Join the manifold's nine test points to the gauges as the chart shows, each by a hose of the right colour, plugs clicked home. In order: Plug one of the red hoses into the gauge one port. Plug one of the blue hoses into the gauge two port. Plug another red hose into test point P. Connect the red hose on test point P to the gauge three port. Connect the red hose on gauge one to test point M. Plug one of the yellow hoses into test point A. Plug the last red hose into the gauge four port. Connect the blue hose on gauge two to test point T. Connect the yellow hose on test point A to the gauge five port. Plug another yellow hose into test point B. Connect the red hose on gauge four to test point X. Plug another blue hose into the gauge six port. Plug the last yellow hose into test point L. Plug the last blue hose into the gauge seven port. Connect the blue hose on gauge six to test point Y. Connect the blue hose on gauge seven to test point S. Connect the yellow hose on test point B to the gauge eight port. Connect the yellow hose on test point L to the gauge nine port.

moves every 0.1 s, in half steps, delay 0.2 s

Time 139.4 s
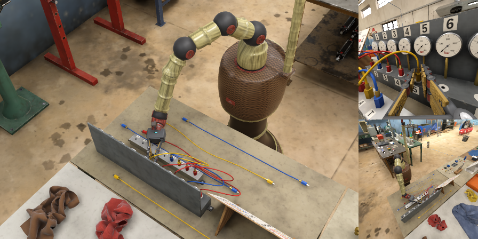C550 R447927544488506401401500512017e494829634

R502492502
hold
hold
R502492502500500500511
hold
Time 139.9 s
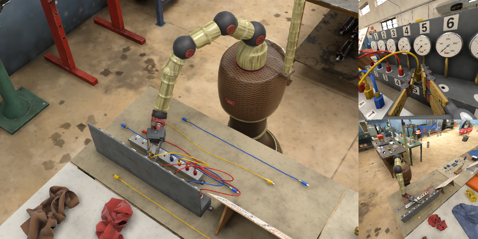C550 R447927543488509401401500512017e494826634

hold
hold
hold
hold
hold
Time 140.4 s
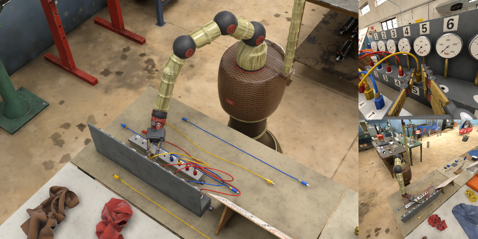C550 R447926543488509401401500512022e495825634

hold
R504496512
R507492536
R515484562502496500500
R522470587506492500500
